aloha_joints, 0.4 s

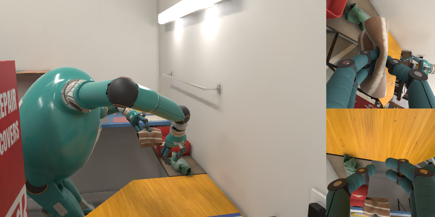R joints 71 99 -65 116 -64 54 16, 413 -302 830, 1 44 -90, -99 -12 -7, 16, tips 0 -17 146, 12 16 146, -12 16 146. L joints 34 56 -28 141 -135 49 4, 406 57 864, 47 -73 -50, 14 -50 85, 1, tips 0 11 147, 12 -7 147, -12 -8 148. Torso joints 411. Base. Camera 0 -1480 1276, 30 94 -18, 95 -30 0
[0.594, 0.980, -0.484, 2.467, -2.364, 0.852, 0.070, 0.01, 0.000, 0.011, 0.147, 0.012, -0.007, 0.147, -0.012, -0.008, 0.148, 1.237, 1.735, -1.138, 2.020, -1.113, 0.943, 0.281, 0.13, 0.000, -0.017, 0.146, 0.012, 0.016, 0.146, -0.012, 0.016, 0.146, 0.411, 0.000, 0.000, 0.000]

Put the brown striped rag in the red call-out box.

[0.683, 1.117, -0.460, 2.364, -2.087, 0.751, -0.080, 0.00, 0.000, -0.010, 0.136, 0.012, 0.008, 0.140, -0.012, 0.009, 0.140, 1.237, 1.735, -1.138, 2.020, -1.113, 0.942, 0.281, 0.13, 0.000, -0.018, 0.145, 0.012, 0.016, 0.146, -0.012, 0.017, 0.147, 0.411, 0.000, 0.000, 0.000]
